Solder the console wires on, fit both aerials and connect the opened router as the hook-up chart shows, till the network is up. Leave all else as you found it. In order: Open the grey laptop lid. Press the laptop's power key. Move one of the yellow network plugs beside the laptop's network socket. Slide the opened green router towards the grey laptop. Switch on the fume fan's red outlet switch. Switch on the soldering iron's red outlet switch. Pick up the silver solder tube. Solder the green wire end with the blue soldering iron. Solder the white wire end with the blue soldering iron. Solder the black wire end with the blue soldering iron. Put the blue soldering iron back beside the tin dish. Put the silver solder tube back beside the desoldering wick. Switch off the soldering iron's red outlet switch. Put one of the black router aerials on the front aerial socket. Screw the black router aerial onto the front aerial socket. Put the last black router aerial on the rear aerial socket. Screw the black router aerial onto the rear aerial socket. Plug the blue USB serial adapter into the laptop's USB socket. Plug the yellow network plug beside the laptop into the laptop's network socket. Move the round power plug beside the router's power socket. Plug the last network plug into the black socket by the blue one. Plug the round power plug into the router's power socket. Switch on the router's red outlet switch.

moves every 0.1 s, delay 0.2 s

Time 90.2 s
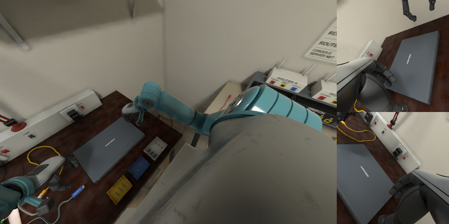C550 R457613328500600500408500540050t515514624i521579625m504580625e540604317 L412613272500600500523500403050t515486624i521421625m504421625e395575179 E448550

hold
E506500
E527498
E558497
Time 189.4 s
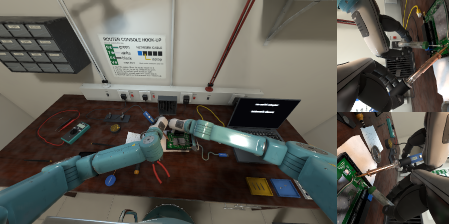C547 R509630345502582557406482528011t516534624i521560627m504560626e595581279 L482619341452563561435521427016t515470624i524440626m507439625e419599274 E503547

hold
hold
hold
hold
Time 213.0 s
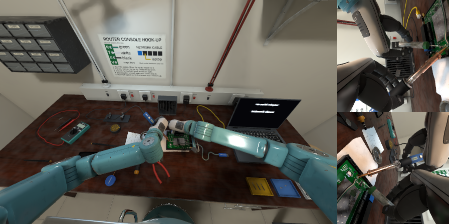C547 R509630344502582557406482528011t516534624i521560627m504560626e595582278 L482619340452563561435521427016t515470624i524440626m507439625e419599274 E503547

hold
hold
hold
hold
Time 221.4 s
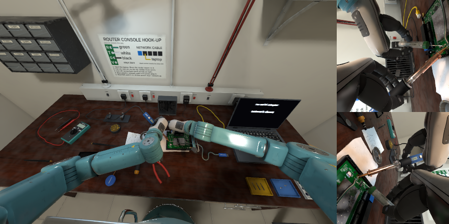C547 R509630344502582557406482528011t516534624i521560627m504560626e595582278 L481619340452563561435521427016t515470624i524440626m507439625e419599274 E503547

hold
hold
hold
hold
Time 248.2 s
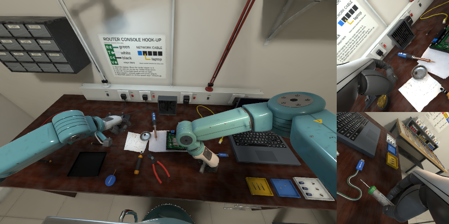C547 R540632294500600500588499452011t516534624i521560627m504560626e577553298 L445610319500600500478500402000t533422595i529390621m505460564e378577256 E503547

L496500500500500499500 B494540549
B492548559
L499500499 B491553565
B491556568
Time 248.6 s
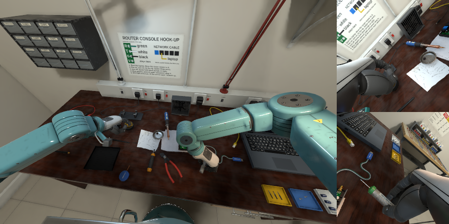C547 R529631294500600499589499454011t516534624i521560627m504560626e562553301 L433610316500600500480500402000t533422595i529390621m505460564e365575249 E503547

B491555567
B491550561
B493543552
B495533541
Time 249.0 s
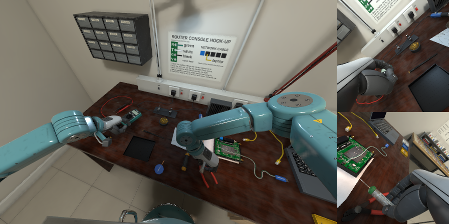C546 R529630295501600499589499455011t516534624i521560627m504560626e563551303 L433608317500600500481500402000t533422595i529390621m505460564e366574249 E503547

B497521527
B498509512
hold
R502500500500500501500
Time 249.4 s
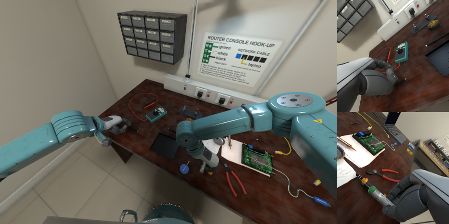C547 R538633293501600499588499453011t516534624i521560627m504560626e576555298 L443612317501600500479500402000t533422595i529390621m505460564e377578254 E503547

hold
hold
R499500500
hold
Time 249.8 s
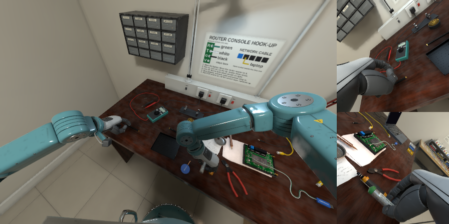C547 R539633293500600499588500452011t516534624i521560627m504560626e578555297 L445612318500600500478500403000t533422595i529390621m505460564e378578255 E503547

hold
hold
hold
hold
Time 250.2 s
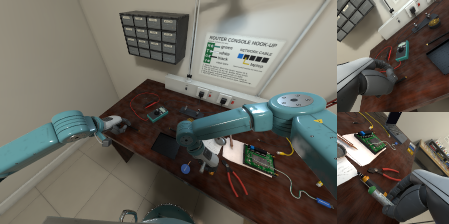C547 R541635291500600499587500452011t516534624i521560627m504560626e579557296 L446614317500600500477500403000t533422595i529390621m505460564e379580255 E503547

hold
hold
hold
hold
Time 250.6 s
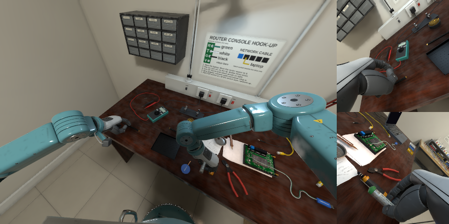C547 R541635291500600499587500452011t516534624i521560627m504560626e579557296 L446614317500600500477500403000t533422595i529390621m505460564e379580255 E503547

hold
hold
hold
hold
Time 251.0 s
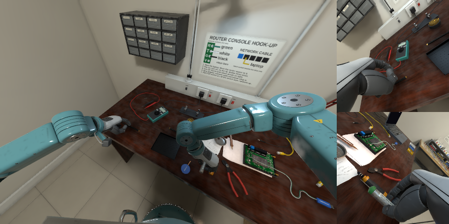C547 R541635291500600499587500452011t516534624i521560627m504560626e579557296 L446614317500600500477500403000t533422595i529390621m505460564e379580255 E503547

hold
hold
hold
hold
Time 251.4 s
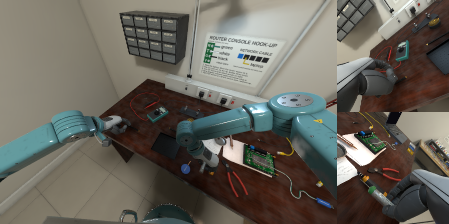C547 R541635291500600499587500452011t516534624i521560627m504560626e579557296 L446614317500600500477500403000t533422595i529390621m505460564e379580255 E503547

hold
hold
hold
hold
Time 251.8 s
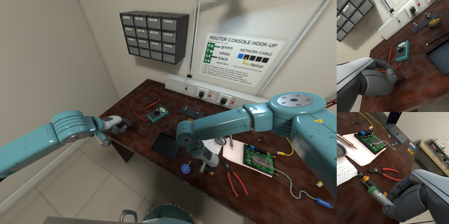C547 R541635291500600499587500452011t516534624i521560627m504560626e579557296 L446614317500600500477500403000t533422595i529390621m505460564e379580255 E503547

hold
hold
hold
hold
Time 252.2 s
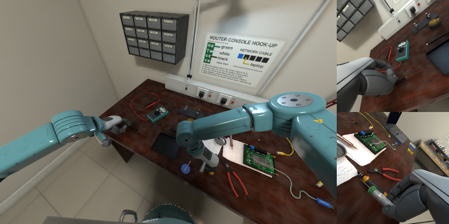C547 R541635291500600499587500452011t516534624i521560627m504560626e579557296 L446614317500600500477500403000t533422595i529390621m505460564e379580255 E503547

hold
hold
hold
hold
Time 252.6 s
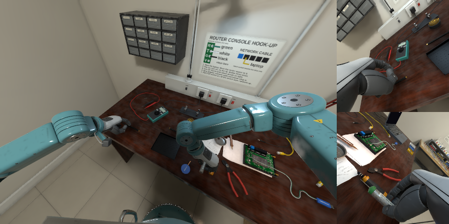C547 R541635291500600499587500452011t516534624i521560627m504560626e579557296 L446614317500600500477500403000t533422595i529390621m505460564e379580255 E503547

hold
hold
hold
hold
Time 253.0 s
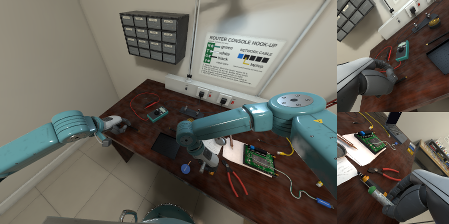C547 R541635291500600499587500452011t516534624i521560627m504560626e579557296 L446614317500600500477500403000t533422595i529390621m505460564e379580255 E503547

hold
hold
hold
hold
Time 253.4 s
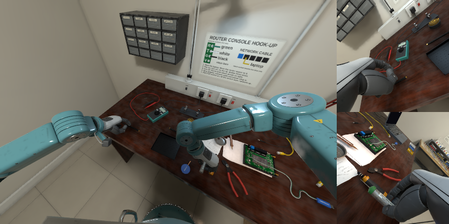C547 R541635291500600499587500452011t516534624i521560627m504560626e579557296 L446614317500600500477500403000t533422595i529390621m505460564e379580255 E503547

hold
hold
hold
hold
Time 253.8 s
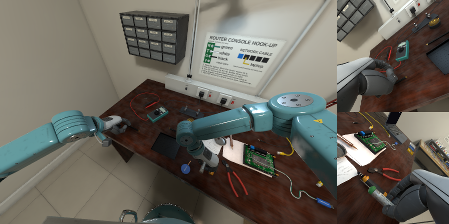C547 R541635291500600499587500452011t516534624i521560627m504560626e579557296 L446614317500600500477500403000t533422595i529390621m505460564e379580255 E503547

hold
hold
hold
hold
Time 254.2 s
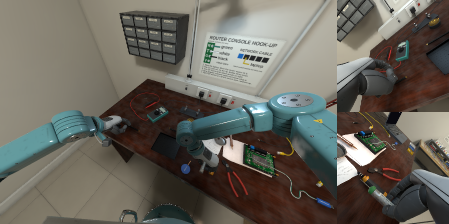C547 R541635291500600499587500452011t516534624i521560627m504560626e579557296 L446614317500600500477500403000t533422595i529390621m505460564e379580255 E503547

hold
hold
hold
hold
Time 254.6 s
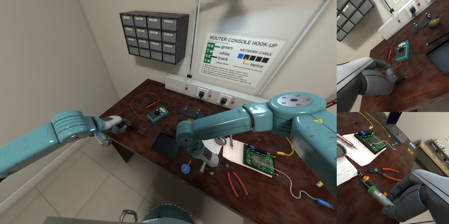C547 R541635291500600499587500452011t516534624i521560627m504560626e579557296 L446614317500600500477500403000t533422595i529390621m505460564e379580255 E503547

hold
hold
hold
hold
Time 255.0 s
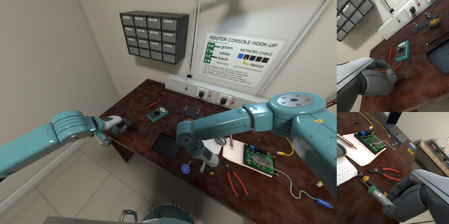C547 R541635291500600499587500452011t516534624i521560627m504560626e579557296 L446614317500600500477500403000t533422595i529390621m505460564e379580255 E503547

hold
hold
hold
hold
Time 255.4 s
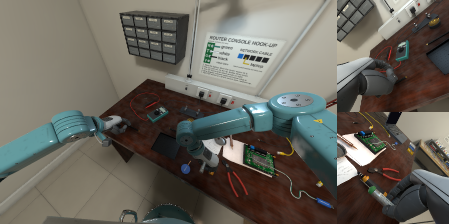C547 R541635291500600499587500452011t516534624i521560627m504560626e579557296 L446614317500600500477500403000t533422595i529390621m505460564e379580255 E503547

hold
hold
hold
hold
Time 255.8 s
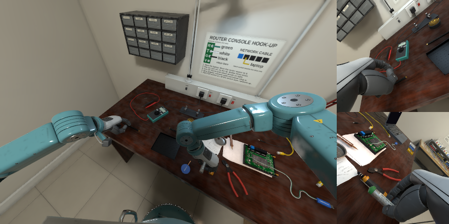C547 R541635291500600499587500452011t516534624i521560627m504560626e579557296 L446614317500600500477500403000t533422595i529390621m505460564e379580255 E503547

hold
hold
hold
hold
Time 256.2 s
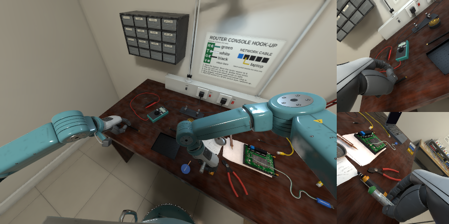C547 R541635291500600499587500452011t516534624i521560627m504560626e579557296 L446614317500600500477500403000t533422595i529390621m505460564e379580255 E503547

hold
hold
hold
hold
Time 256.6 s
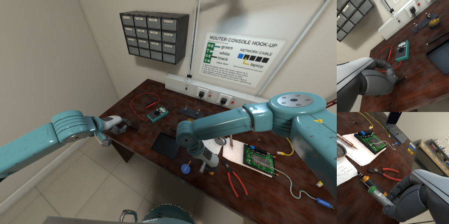C547 R541635291500600499587500452011t516534624i521560627m504560626e579557296 L446614317500600500477500403000t533422595i529390621m505460564e379580255 E503547

hold
hold
hold
hold
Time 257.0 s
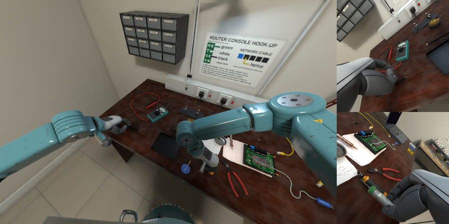C547 R541635291500600499587500452011t516534624i521560627m504560626e579557296 L446614317500600500477500403000t533422595i529390621m505460564e379580255 E503547

hold
hold
hold
hold
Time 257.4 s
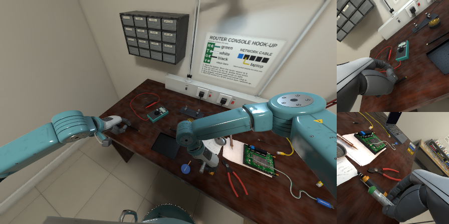C547 R541635291500600499587500452011t516534624i521560627m504560626e579557296 L446614317500600500477500403000t533422595i529390621m505460564e379580255 E503547

hold
hold
hold
hold
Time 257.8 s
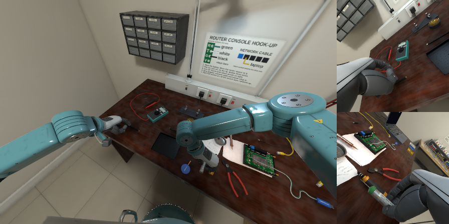C547 R541635291500600499587500452011t516534624i521560627m504560626e579557296 L446614317500600500477500403000t533422595i529390621m505460564e379580255 E503547

hold
hold
hold
hold
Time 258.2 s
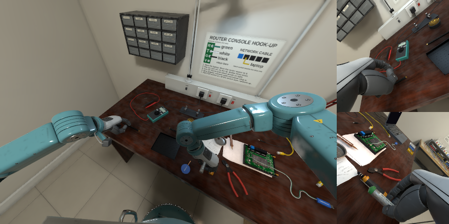C547 R541635291500600499587500452011t516534624i521560627m504560626e579557296 L446614317500600500477500403000t533422595i529390621m505460564e379580255 E503547

hold
hold
hold
hold
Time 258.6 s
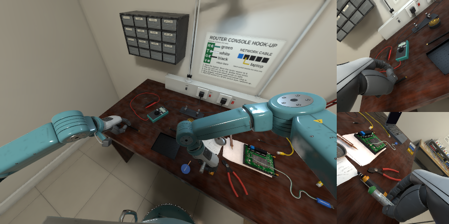C547 R541635291500600499587500452011t516534624i521560627m504560626e579557296 L446614317500600500477500403000t533422595i529390621m505460564e379580255 E503547

R500509500
R500518499
R500521498
R499520499501499500500
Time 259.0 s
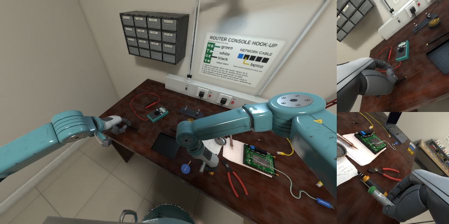C547 R541638291500600499587500451011t516534624i521560627m504560626e579559295 L446614317500600500477500403000t533422595i529390621m505460564e379580255 E503547

R499516499
R500511500
R500508500
R500508500
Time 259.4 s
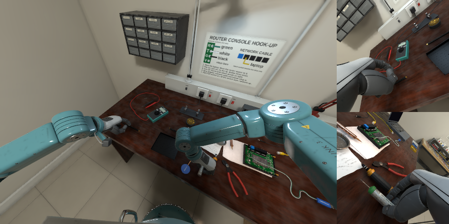C547 R541645291500600500588500452011t516534624i521560627m504560626e577563295 L446614317500600500477500403000t533422595i529390621m505460564e379580255 E503547

hold
hold
hold
hold
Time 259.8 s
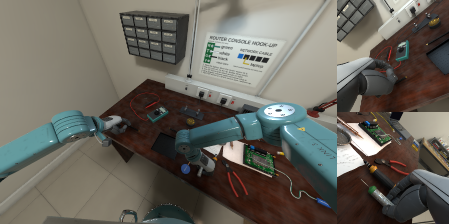C547 R541648291500600500588500452011t516534624i521560627m504560626e576564294 L446614317500600500477500403000t533422595i529390621m505460564e379580255 E503547

hold
Rt501508498i500495499m500497499
Rt501500500i500499500m500499500
Rt500499500i500501500m500501500
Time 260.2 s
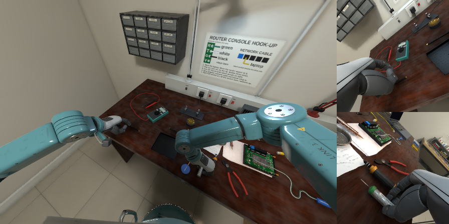C547 R541648291500600500588500452011t516534624i521560627m504560626e576564294 L446614317500600500477500403000t533422595i529390621m505460564e379580255 E503547

Rt500499500i500502500m500502500
Rt500499500i500502500m500503500
Rt500498500i500503500m500503500
Rt499492500i500508499m500507500
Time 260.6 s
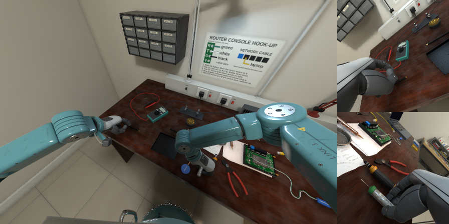C547 R541648291500600500588500452015t516532625i521562627m504562626e577564294 L446614317500600500477500403000t533422595i529390621m505460564e379580255 E503547

Rt499493500i500507499
Rt499495500i500504499m500504499
hold
hold
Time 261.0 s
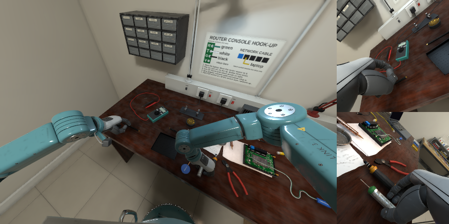C547 R541648291500600500588500452028t515526625i521569626m504568626e577564294 L446614317500600500477500403000t533422595i529390621m505460564e379580255 E503547

hold
R500495500i500499500
R500486500
R500477500500501500500
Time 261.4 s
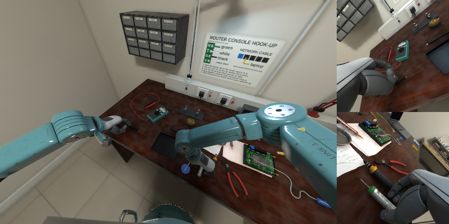C547 R541648291500600500588500452029t515525625i521569626m504569625e577564294 L446614317500600500477500403000t533422595i529390621m505460564e379580255 E503547

R500471501
R499470503500504500500
R498474505500510500500e505484502
R496483508499517500500e504490501
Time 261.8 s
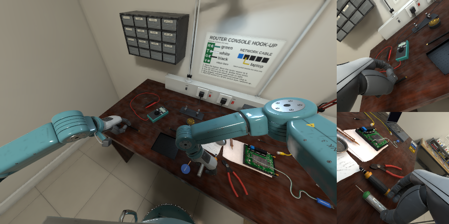C547 R541637291500600500587500451028t515525625i521568626m504569625e580558295 L446614317500600500477500403000t533422595i529390621m505460564e379580255 E503547

R495492512499523500500e503498500
R494498514500527500500e504504498
R494502515500529500500e503506498
R494503515500530500500e503506498
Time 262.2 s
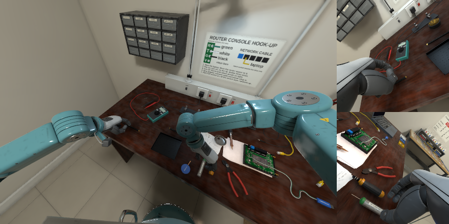C547 R539631295500600500571500429028t515525625i521568626m504569625e581556295 L446614317500600500477500403000t533422595i529390621m505460564e379580255 E503547

R494503515500530500500e503506498
R494502515500531500500e504505497
R494503515500530500500e505506497
R493503515501530500500e506506497
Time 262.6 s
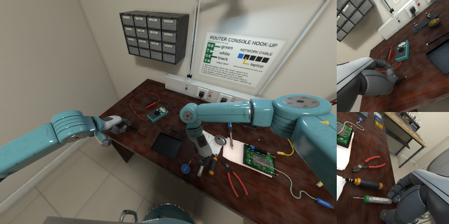C547 R536632301500600500534500406028t515525625i521568626m504569625e582558294 L446613317500600500477500403000t533422595i529390621m505460564e379579255 E503547

R493503515501530501500e507505497
R494502516500530501500
R494502516500530500500
R494503515500530500500
